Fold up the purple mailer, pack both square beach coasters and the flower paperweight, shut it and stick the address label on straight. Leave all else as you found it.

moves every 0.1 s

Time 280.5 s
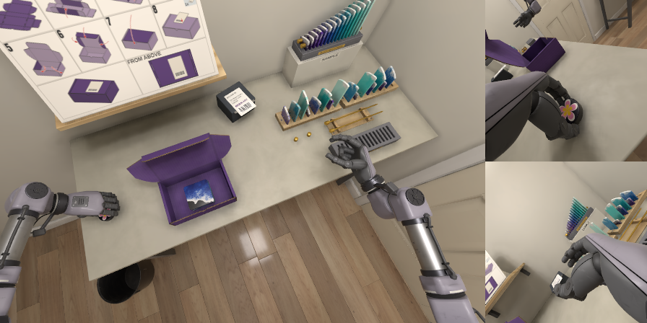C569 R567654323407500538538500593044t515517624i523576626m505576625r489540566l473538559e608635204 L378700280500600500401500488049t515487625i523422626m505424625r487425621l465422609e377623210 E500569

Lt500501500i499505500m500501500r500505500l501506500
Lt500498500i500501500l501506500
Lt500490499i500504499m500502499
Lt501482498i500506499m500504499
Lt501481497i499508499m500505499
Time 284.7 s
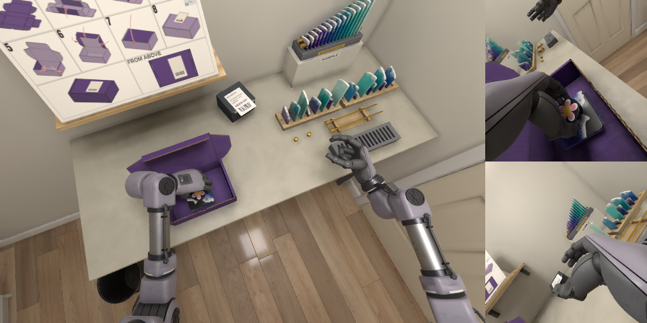C569 R567654323407500538538500593044t515517624i523576626m505576625r489540566l473538559e608635204 L460692297500600500407500462045t515485624i523424626m505425625r487431621l467430609e448653212 E500569

L500507500
L500503500
hold
L500500500
hold
R500500501 Lt502486498i499508499m500505499
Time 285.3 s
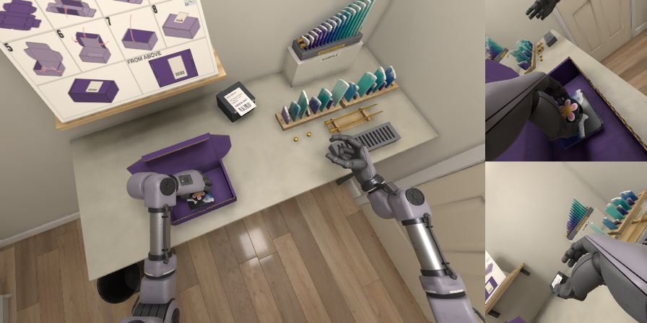C569 R567654323407500538538500593044t515517624i523576626m505576625r489540566l473538559e608635204 L460693297500600500407500462045t515485624i523424626m505425625r487431621l467430609e448653212 E500569

R498499507498500498500 Lt501495500i500503500m500502500
R495498514497500496500 Lt500501500i500499500m500499500
R493496522495501495500 Lr500499500l500499500
R492496527494501494500 Lt500501500i500499500m500499500r500498500l500498500
R492495530493502493500 Li500499500m500499500
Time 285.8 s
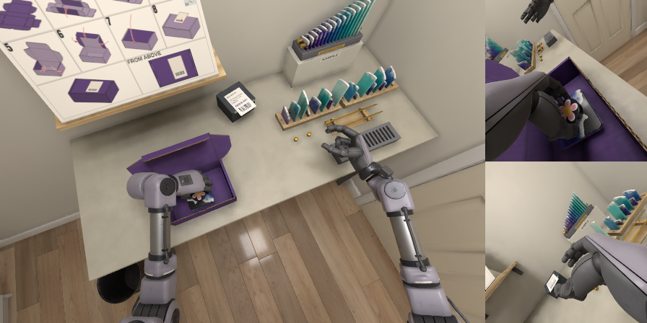C569 R564653332408510537538505592044t515517624i523576626m505576625r489540566l473538559e600641208 L460693296500600500407500462049t515487625i523422626m505423625r487429621l467429609e448653212 E500569

R490495538491502491500 L500497500t500503500i500497500m500497500r500496500l499496500
R488494546489502489500 L500493500t500506500i501494500m500493500r499491500l498492500
R486493552488502487500 L500483501t500508500i501491500m500490500r499487500l497486500
R486493553488503486500 L500471502t500509500i501490500m500489500r499485500l497484500
R485493553487503486500 L500470500t500507500i501492500m500491500r499487500l497488499
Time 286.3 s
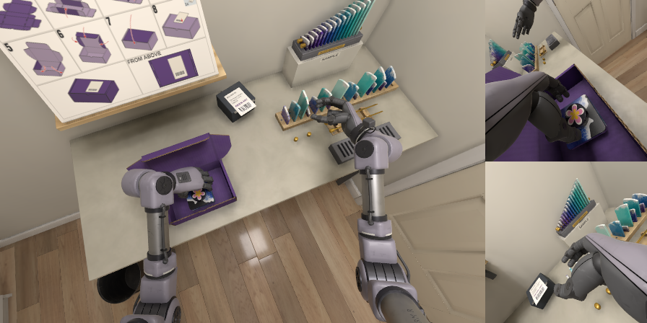C569 R558651357414535536543515589044t515517624i523576626m505576625r489540566l473538559e579646234 L460684297500600501407501462070t515496625i524411626m505411626r486414622l463412609e449653213 E500569

R485494553487502487500 L500476499499499500500r499491500
R485493553488502487500 L501472496498496498500
R486494551489502487500 L503461495498492495500
R488495539491501489500 L504453491497488493500
R491497527493501492500 L505449489496486492500
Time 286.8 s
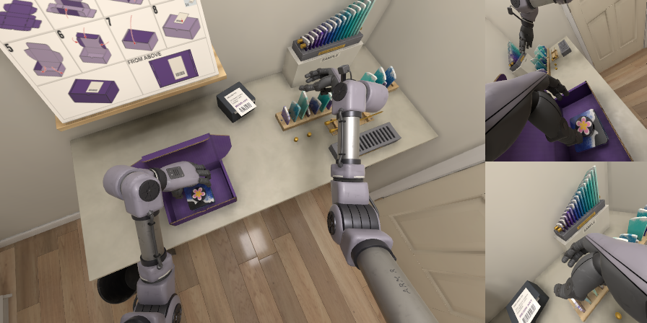C569 R551648381424558528548523585044t515517624i523576626m505576625r489540566l473538559e561632265 L461665294507600498414505450076t515499625i525408626m505408626r485407622l463409608e449653215 E500569

R496499514496501495500 L505449490496485491500
L503450493496485491500
L498450503496486491500
L493454515497488492500
L488456524497488493500
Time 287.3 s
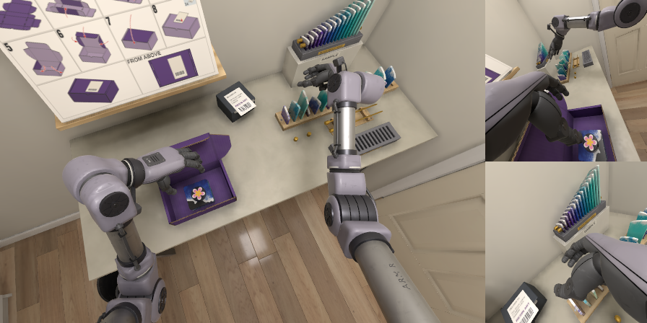C569 R550648383426561527550523584044t515517624i523576626m505576625r489540566l473538559e559628269 L461639295522597496430513430076t515499625i525408626m505408626r485407622l463409608e440652223 E500569

L487457527497489494500
L486458528497489493500
L485459528497488493500
L481469523497487492500
L477480518498486492500
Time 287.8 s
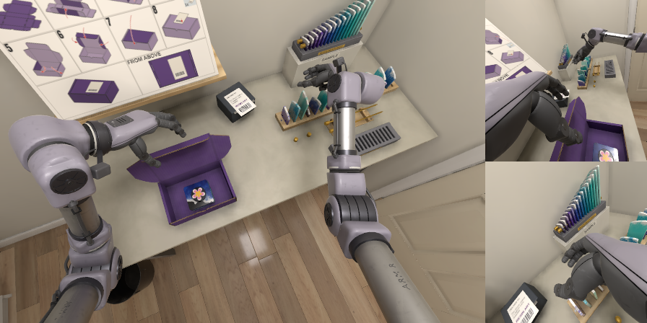C569 R551648383426561528550523584044t515517624i523576626m505576625r489540566l473538559e559628269 L453620309535594497448516416076t515499625i525408626m505408626r485407622l463409608e415643240 E500569

L472492512497485491500
L470500508497484491500
L471504505497484491500
L473505504497484491500
L478503504497484491500
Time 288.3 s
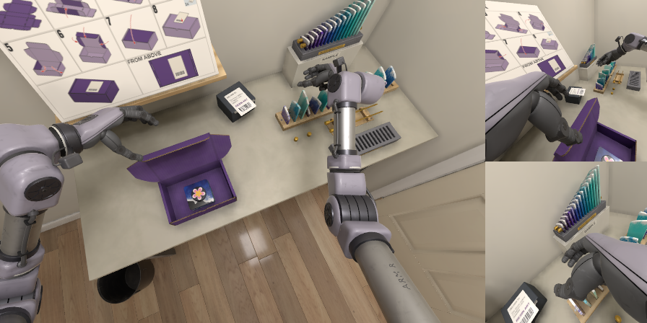C569 R550648383426561527550523584044t515517624i523576626m505576625r489540566l473538559e559628269 L439619313549587503476517404076t515499625i525408626m505408626r485407622l463409608e384628225 E500569

L484501505496484490500
L489500504496484490500
L490501504497484491500
L491501504497484491500
L491500504497483491500
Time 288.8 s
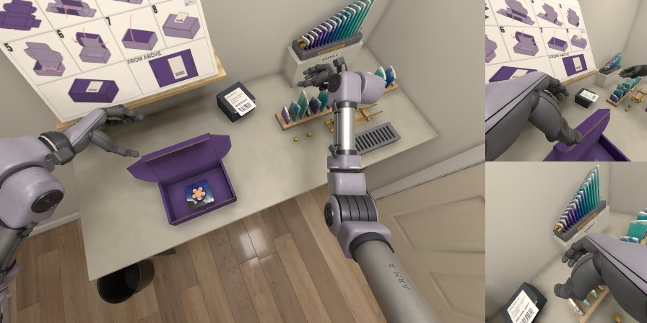C569 R550648383426561527550523584044t515517624i523576626m505576625r489540566l473538559e559628269 L433619315561578514507512401076t515499625i525408626m505408626r485407622l463409608e374619216 E500569

L491500503496484491500
L491500503496484492500
L493501502497487493500
L496501502499491495500
L498500501499496498500
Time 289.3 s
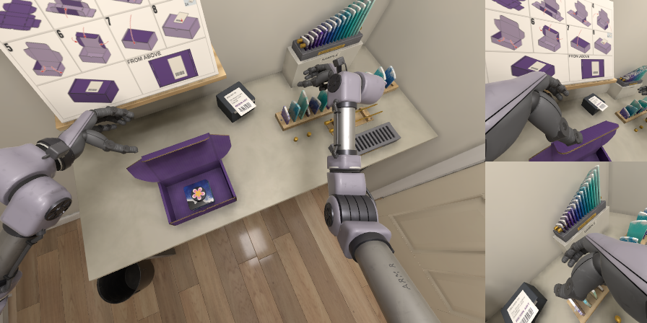C569 R550648383426561527550523584044t515517624i523576626m505576625r489540566l473538559e559628269 L430619317566571524530505405076t515499625i525408626m505408626r485407622l463409608e374619212 E500569

hold
L500500500500500500500
hold
hold
hold
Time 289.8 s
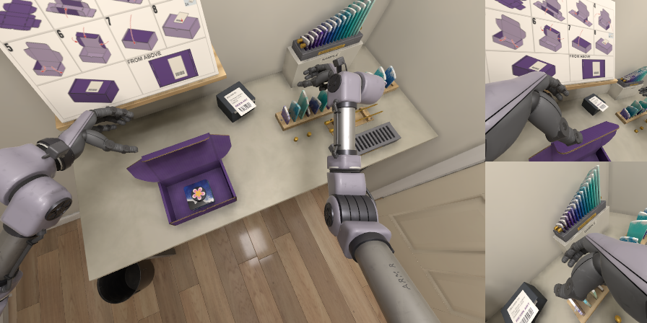C569 R550648383426561528550523584044t515517624i523576626m505576625r489540566l473538559e559628269 L430619317566571524530504405076t515499625i525408626m505408626r485407622l463409608e374619212 E500569

B495499505
B485496515
B471493528
L500501498 B459489541
B449486550
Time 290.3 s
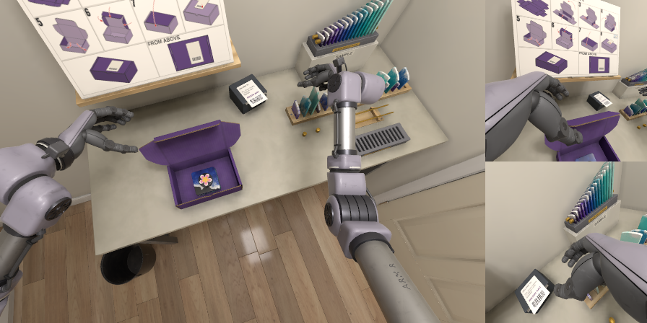C569 R548646379425561526548523585044t515517624i523576626m505576625r489540566l473538559e560626267 L429617310565571525532504405076t515499625i525408626m505408626r485407622l463409608e375617209 E500569

B442483558
B438482561
B437482563
B442483559
B450486551
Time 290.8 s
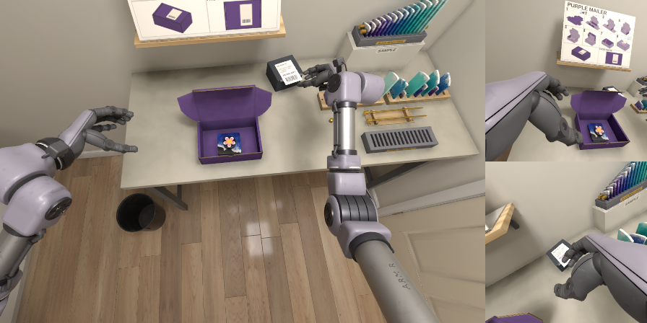C569 R548648380425561525547523585044t515517624i523576626m505576625r489540566l473538559e561627268 L430618310565571526534504406076t515499625i525408626m505408626r485407622l463409608e377619208 E500569

B458488542
B469492530
B484496516
hold
hold
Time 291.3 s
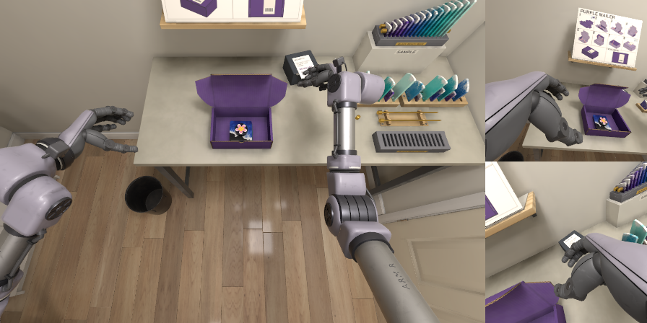C569 R549647380426561527549523584044t515517624i523576626m505576625r489540566l473538559e558627266 L429618314566571525531505405076t515499625i525408626m505408626r485407622l463409608e374618208 E500569

hold
hold
hold
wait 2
Rt500497501i500504501m500502500r500500501
Rt500488501i501513501m500509501r500498513l501498506
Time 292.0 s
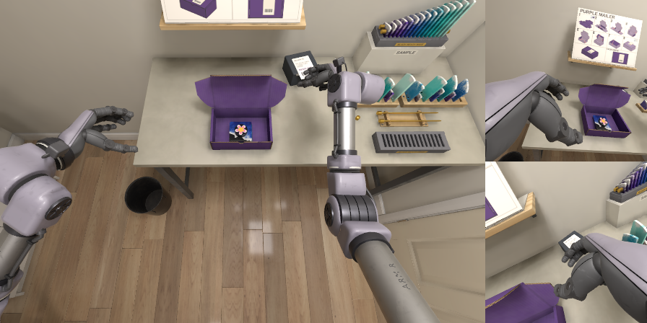C569 R549647380426561527549523584048t514515625i523579626m505578626r489540567l473538559e558627266 L429618313566571525531504405076t515499625i525408626m505408626r485407622l463409608e374618208 E500569

Rt500478500i502523500m500520501r500507537l500500527
Rt501475498i502523498m500523500r497544553l496524546
Rt501482497i501514498m500521498r495561542l489555540
Ri501507498m500512499r496553518l488559518
Rr498524502l492538500
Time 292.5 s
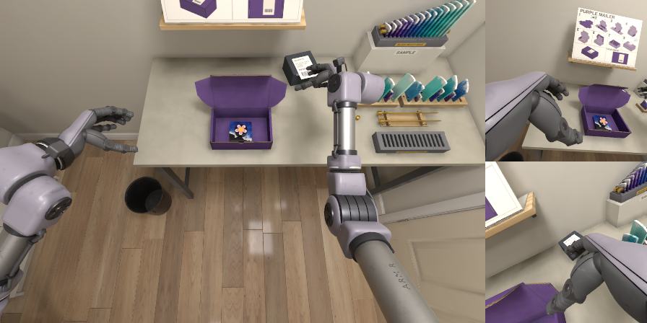C569 R549647380425561527549523584096t515489623i526604625m505606625r485597623l463590608e558627266 L429618313566571525531505405076t515499625i525408626m505408626r485407622l463409608e374618208 E500569

Rr499514498l496518494
Rr499508499
Rl499504498
hold
hold
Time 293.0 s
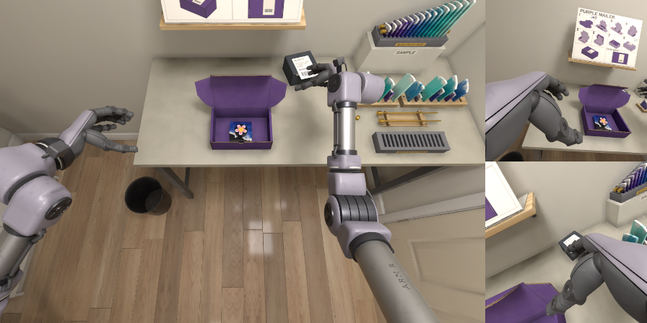C569 R549647380426561527549523584096t515488623i526605624m505606626r484606622l460601604e558627266 L429618313566571525531505405076t515499625i525408626m505408626r485407622l463409608e374618208 E500569

R500503500t500509502i499494501m500497500r500498500l501496502 L501503506t500498500i500501500m500502500r500503500l501502501
R499506499t500512502i499490501m500494500r501494500l502493503 L502507512499499499500t500495500i500504500m500506500r501506500l501506501
R500507499t500515502i499488501m500491500r501491500l502492504 L505513522498498498500t500492500i499508500m500509500r501509500l502509501
R500507499501500500500t500513500i499489500m500489500r501490500l501494503 L506518529498497497500t500490500i499510500m500511500r501511500l502510500
R499509500t500511500i499490500m500489500r501490500l501494502 L508522536498496497500t500490500i499510500m500511500r501511500l502509500
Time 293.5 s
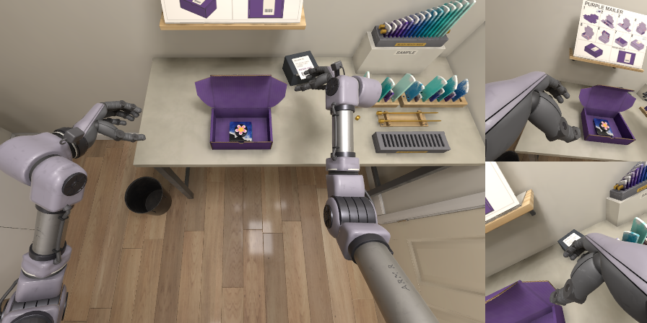C569 R549650380426561528549522584072t515505625i524590625m505595626r485595622l462593608e558628265 L431624323567570525534501406057t515490625i524417626m505418626r486418622l465420609e392635218 E500569

R497512499501500500500t500510500i499489500m500489500r501489500l502493502 L508524538497496497500t500490500i499510500m500507500r501510500l501504500
R495514499t500509500i499489500m500489500r501489500l502491501 L508525541497496496500t500491500i500504500m500505500r500505500l501505500
R495515499501500500500i499489500m500489500r501489500l502491501 L508525541497496497500t500497500i500505500m500504500r500503500
R494513499i500495500m500489500r501489500l502490500 L508525541497495497500t500497500
R493509500t499502500i500495500m500495500r501494500l501495500 L508525541497495497500t500495499i500506499m500503499
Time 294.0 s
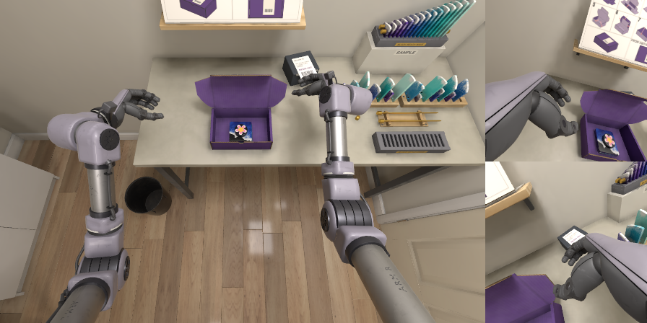C569 R547657379426560528549521584047t516516625i523576626m505578626r486578622l465578609e556630264 L435636345570566526540493409040t515481625i523426626m505426626r487426622l466426609e418643236 E500569

R490506501t499502500m500494500r500495500l501496500 L507525540497495497500t500499500i500501500m500501500
R489505502t500503500m500496500r500496500l501497500 L507525541497495496500
R489503502t500504500 L507525542498495496500t500501500i500498500
R489501502t500504499i500497499m500499499 L506524541498495497500
R488502502t501510498i500494499m500497499 L506525541497495497500
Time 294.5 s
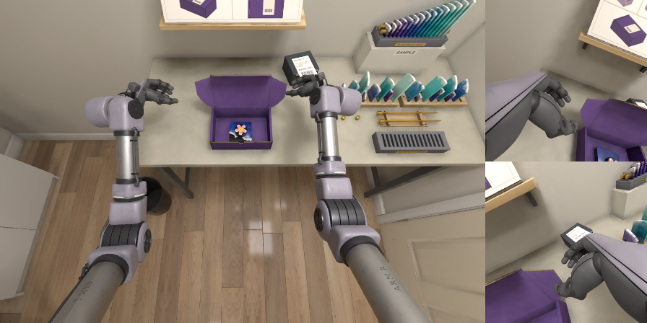C569 R541659380426560528549521584037t515520624i523572625m505574625r487574622l466575609e553629264 L440649366573563527545485412038t515480624i523427625m505427626r487426622l466426609e430638251 E500569

R488501503t500501500i500499500m500499500 L506524540497495497500
R488500503i500502501 L509522537498495497500
R488500503501500500500 L511519531498495498500
R489501502i500502500m500501500 L515514522499496499500
R489501502 L518509515499497499500
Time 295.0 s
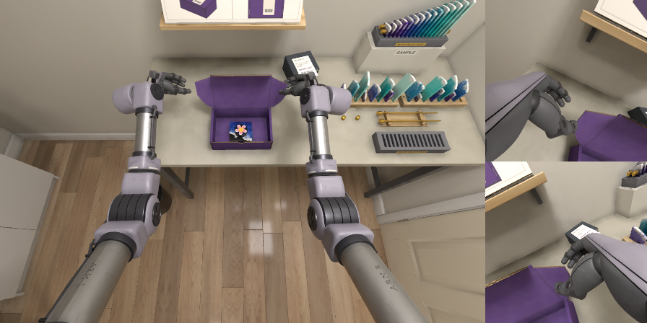C569 R535659381426560529549520584037t515521624i523573625m505573625r487574622l466575609e549628265 L447659382574560529549480415038t515479624i523426625m505427626r487426622l466426609e438627266 E500569

R490500502 L521505508
R490500502 L524502504
R493500502 L525501501
R495501501 L523501500
R496501501 L517501500
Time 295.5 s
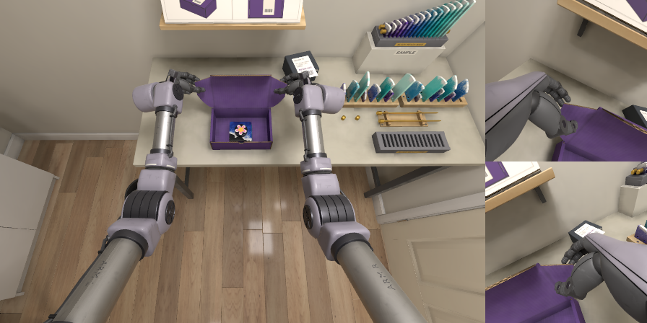C569 R531659382426560529549520585037t515521624i523573625m505574625r487574622l466575609e546627266 L459660384574560529550479416038t515479624i523426625m505427626r487426622l466426609e446625267 E500569

R496500501 L512500500
R497500501
hold
hold
L500500500
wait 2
L500500501
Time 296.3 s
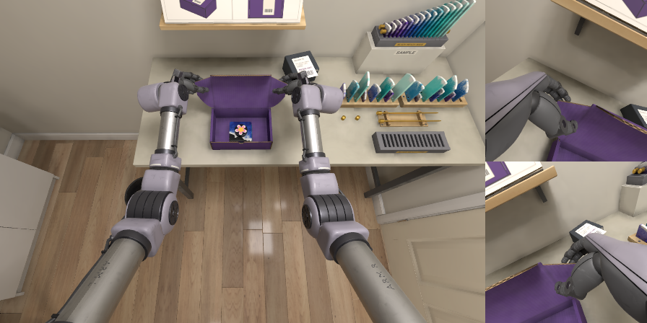C569 R530659383426560529549520585037t515521624i523573625m505574625r487574622l466575609e545627266 L461660384574560529550479416038t515479624i523426625m505427626r487426622l466426609e448625267 E500569

hold
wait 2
Rt500502500i500499500m500498500r500497499l500499500 Lt500498500i500502500m500502500r500502500l500502500
Rt500505500i500495500m500495500r501494499l501495500 Lt500495500i500505500m500506500r500505500l501505500
Rt500505500m500495500
Rt500505500i500495500m500495500r500495500l501495500 Lt500496500i500505500m500506500r500505500l501505500
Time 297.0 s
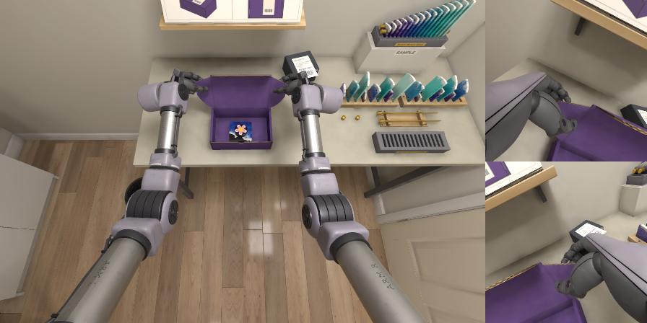C569 R530659383426560529549520585030t515525624i523570625m505570625r487569621l467571609e545627266 L461660384574560529550479416030t515476624i523430625m505432626r487430622l467430609e448625267 E500569

Rt500504500i500495500m500495500r500496500l501495500 Lt500496500i500505500m500506500r500505500l501505500
Rt500504500i500495500m500495500r500496500l501495500 Lt500496500i500505500m500506500r500505500l501505500
Rt500504500i500495500m500495500r500496500l501495500 Lt500496500i500505500m500506500r500505500l501505500
Rt500504500i500495500m500495500r500496500l501495500 Lt500496500i500505500m500506500r500505500l501505500
Rt500504500i500495500m500495500r500496500l501495500 Lt500496500i500505500m500506500r500505500l501505500
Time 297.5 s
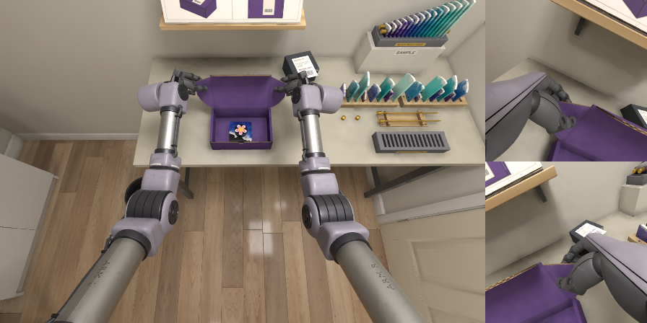C569 R530659383426560529549520585017t515531624i522563625m505562625r488563621l468564609e545627266 L461660384574560529550479416017t515470624i522437625m505440626r488437622l469437609e448625267 E500569

Rt500504500i500495500m500495500r500496500l501495500 Lt500496500i499505500m500506500r500505500l501505500
Rt500505500i500495500m500495500r500496500l501495500 Lt500496500i499506500m500506500r500505500l501505500
Rt500505500i500495500m500495500r500496500l501494500 Lt500495500i499506500m500506500r500503500l501505500
Rt500505500i500495500m500495500r500496500l501494500 Lt500501500i499506500r500500499l501505500
Rt500505500i499495500m500494500r500501500l501495500 Lt500497499i500502499m500502499r500502499l501506500
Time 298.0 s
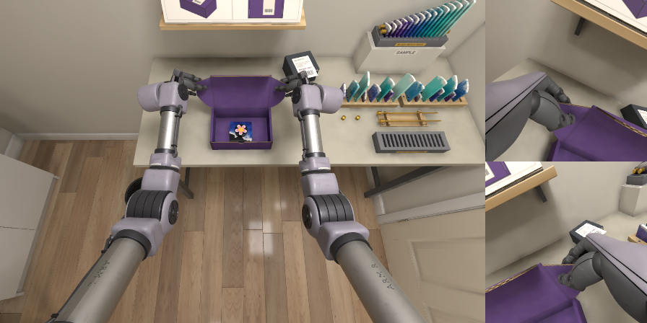C569 R530659383426560529549520585003t515536625i521555626m505555626r488558622l470556610e545627266 L461660384574560529550479416006t515467625i521446626m505448627r488441622l470445609e448625267 E500569

Rt500506498i500497499m500499499r500499500l501495500 Lt501486495i500505497m500504497r500503499l501506500
Rt502517493i499493496m500497497r500498499 Lt503475491i499510495m500507496
Rt503527487i499488494m500493495r500497499 Lt504469487i499513494m500509495r500504499
Rt504528486i499486493m500491495r500496499l500498499 Lt504472487m500510494r500505498
Ri499485493m500490495l500497499 Li499512495m500512494l500504499
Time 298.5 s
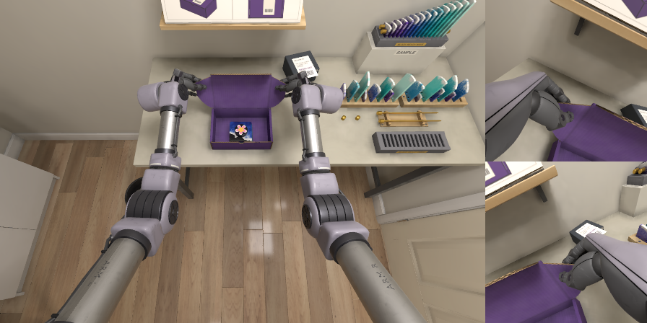C569 R530659383426561529549520585000t515541623i521553625m505554625r488556621l471552610e545627266 L461660384574561529550479416000t515462623i521450624m505448626r488443622l471448610e448625267 E500569

Rl500496499 Li499513494l500504499
Rr500496499l500497499 Lt504473488l500504499
Rl500497499 Lm500512493l500504499
hold
Rm500491496l499498499
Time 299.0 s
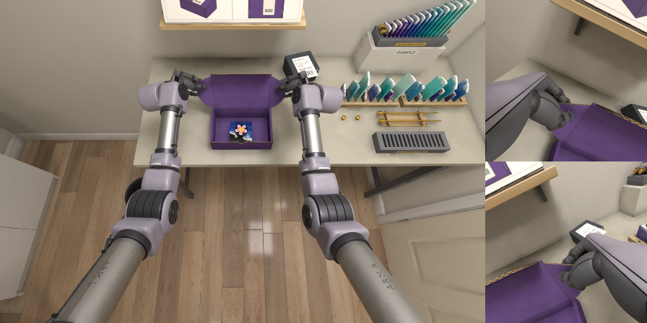C569 R530659383426561529549520585000t515540623i521552624m505553625r489555621l471551609e545627266 L461660384574561529550480416000t515462624i521450624m505448626r488443621l471449610e448625267 E500569

Rl499498499
Rl499499500
Rl499499500 Ll499503499
R500499499500503500500l498499500 L501500499500498500500l499503499
R499499497500505500500l498498499 L502499497500496500500l499503499
R498499495500508499500m500491495r500496498l498498499 L503499493500493501500t504474488l499504499
R497498494500510498500l498499500 L504498491500490502500l499504499
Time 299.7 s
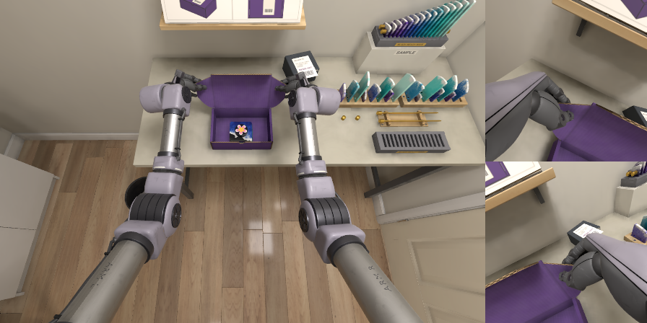C569 R530659382429562533555519581000t515540623i521552624m505553625r489555621l471551609e543629264 L461659383571562533554480419000t515462624i521450624m505448626r488443621l471449610e450627265 E500569

R495498494500509498500l498499500 L506498491500490501500l499504499
R493498494500508499500r500497499l498499500 L507498491500492501500l499504499
R490498494500506500500l498499500 L509497493500494500500l499504499
R488498494500504500500t504525488l498499500 L512498494500495500500l498504499
R487499495l497500500 L514498495m500513493l498503499
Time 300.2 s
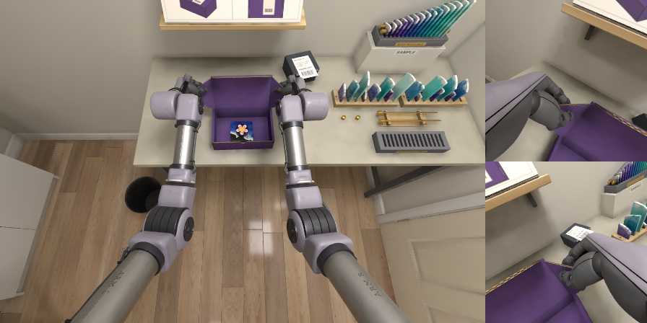C569 R528658379436564542565517574000t515541623i521554625m505553625r489554621l471550609e536632259 L463658379564564542566482427000t515461623i521450624m505448626r488444621l471450610e457631259 E500569

R487499497 L515499496t504475489l498502499
R488500498 L512500498i499515493r500501500l497502499
R489499499 L510500499m500510495
R490500499i499484493m500492496r500499500 Ll499500500
hold
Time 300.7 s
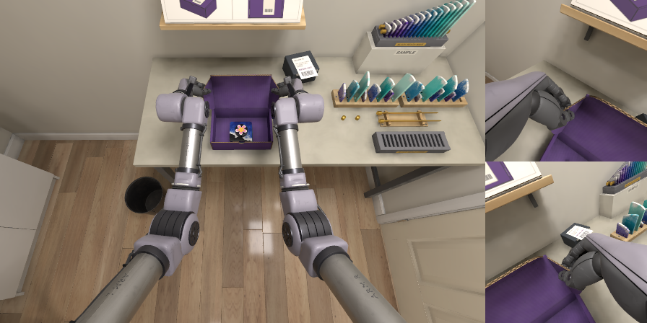C569 R526658377437564543566517573000t516541623i521555625m505553625r489552620l471551609e534632257 L465658377563564543567483428000t516462624i521448625m505450625r489447620l472453608e459632257 E500569

hold
hold
R493501499499497502500t501513495i499491497m500496498 L508500499500503498500t501487496i499508497m500505498
R493500498499496503500t500499500i500499500m500499500 L507499498500504498500t499500500i500501500m500501500
R495499495500495503500i500501500m500501500r500501500l500501500 L505499496500505497500t500501500i500499500m500499500r500499500
R496499494500493502500t500499500r500502500 L503499494500506497500l500499500
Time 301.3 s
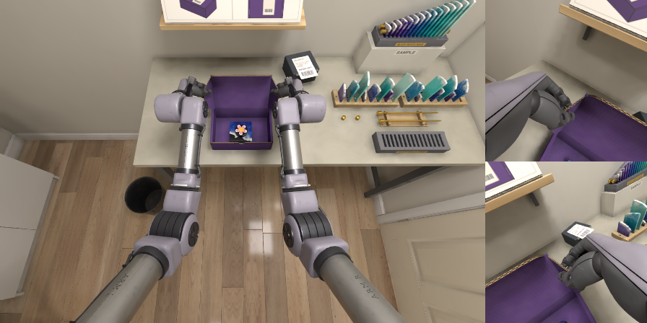C569 R526658376434563541564518575002t517540623i521559626m505556626r489551620l471551609e535633256 L466657376565563542565482426002t516463624i521445626m505448626r489447620l472452608e459633257 E500569

R497499493500493502500i500499499m500500499l500502500 L503499493500507498500t500500499i500501499m500500499r500498500l500498500
R496498494500493502500t500499500r500502500l500502500 L504498493500508498500t500501499i500501499m500500499r500498500
R494498494500492503500t500495500i500501499m500503499r500505500l499505500 L506499494500508498500t500504500i500497499m500496499r500495500l499495500
R492499494500491503500t499490500i500505499m500508499r499509501l498511500 L508499494500508497500t499509500i501493499m500492498r499491501l498491501
R490499495499491502500t499485500i501508499m500511499r499509501l497514501 L510499495499508497500t499513500i501489499m500485498r499490501l496482501
